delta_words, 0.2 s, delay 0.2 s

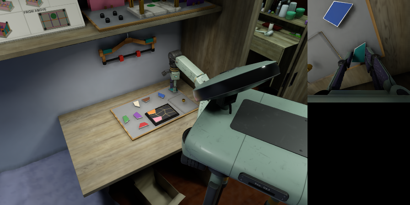R 121 905 1256, 0 100 0, -13 0 99, 35. Base. Camera 943, -1 63 77, 100 2 0

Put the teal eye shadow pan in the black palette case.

R left 17 up 36 near 51 ccw 7 close 6 B500500500
